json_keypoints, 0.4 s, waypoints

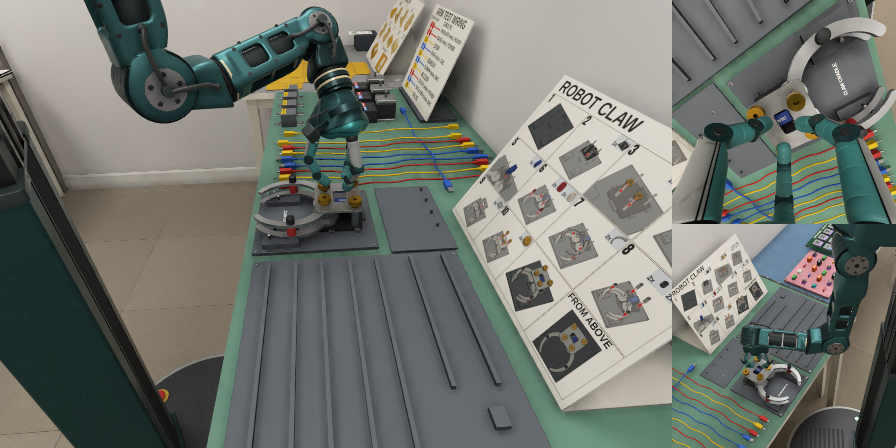R 362 -46 92, -1 -1 -100, 1 100 -1, 32, tips 0 -24 152, 21 12 152, -21 12 152. Base. Camera 17 -581 446, 43 69 -58, 84 -54 -2
{"arm": {"points": [363.3, -45.1, 211.8, 361.9, -71.7, 92.0, 362.6, -20.2, 91.6], "thumb": [0.0, -24.3, 152.2], "index": [20.8, 12.0, 152.1], "middle": [-20.7, 11.9, 152.3]}, "base": [0.0, 0.0, 0.000]}

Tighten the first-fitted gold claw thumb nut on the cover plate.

{"arm": {"points": [354.9, -5.9, 209.9, 365.4, -29.0, 89.8, 343.3, 17.6, 90.0], "thumb": [0.0, -24.3, 152.0], "index": [21.2, 12.1, 152.2], "middle": [-20.5, 11.7, 152.6]}, "base": [0.0, 0.1, 0.000]}
